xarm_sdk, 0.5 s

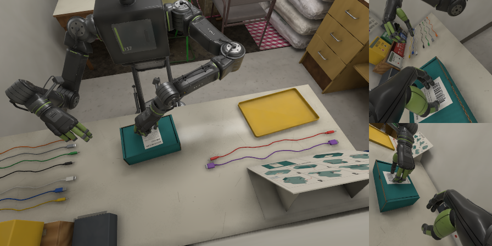R 487 -237 170, 17 17 -97, 67 71 24, 36, tips 14 21 125, 23 73 125, 7 72 125, -10 41 66, -21 40 59. L 462 -9 88, 1 0 -100, -16 99 -1, 36, tips 16 -21 124, 24 -73 125, 6 -72 125, -10 -41 66, -22 -39 60. Base. Camera 870 105 755, -52 5 -85, 17 98 -5
right.set_servo_cartesian([486.6, -236.8, 169.6, 166.2, 0.4, 136.6])
right.set_gripper_position(322)
right.move_thumb(14.4, 20.9, 124.6)
right.move_index(23.5, 72.6, 125.3)
right.move_middle(6.5, 72.1, 125.0)
right.move_ring(-9.7, 40.6, 66.3)
right.move_little(-21.3, 39.6, 59.4)
left.set_servo_cartesian([461.8, -8.6, 87.8, -179.6, 0.4, -170.6])
left.set_gripper_position(323)
left.move_thumb(15.6, -20.7, 124.4)
left.move_index(24.1, -72.6, 125.2)
left.move_middle(6.2, -71.7, 125.1)
left.move_ring(-10.3, -40.7, 65.7)
left.move_little(-21.8, -39.4, 59.5)
base.move(0.0, 0.0, 0.0)

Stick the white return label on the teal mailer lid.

right.set_servo_cartesian([486.2, -236.6, 170.1, 166.1, 0.3, 136.6])
right.set_gripper_position(325)
right.move_thumb(14.6, 20.7, 124.6)
right.move_index(23.5, 72.4, 125.3)
right.move_ring(-9.7, 40.7, 66.4)
right.move_little(-21.1, 39.6, 58.7)
left.set_servo_cartesian([439.3, -10.7, 76.4, -179.8, -0.1, -170.5])
left.set_gripper_position(329)
left.move_thumb(15.9, -21.4, 124.4)
left.move_index(24.0, -71.8, 125.2)
left.move_middle(7.1, -74.6, 126.1)
left.move_ring(-10.3, -40.7, 65.8)
left.move_little(-21.5, -39.4, 59.6)
